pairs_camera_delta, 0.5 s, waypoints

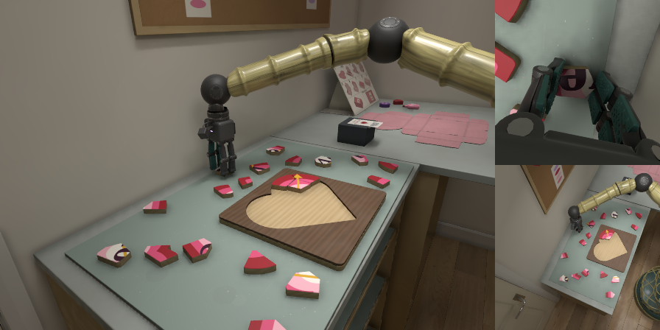R -78 1 948, 4 92 40, -65 -28 71, 46. Camera 417, -4 -92 -40

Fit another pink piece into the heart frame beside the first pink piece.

position x=+58 y=-22 z=-57 rotation rx=-0.7 ry=-15.1 rz=-6.9 grip=-10
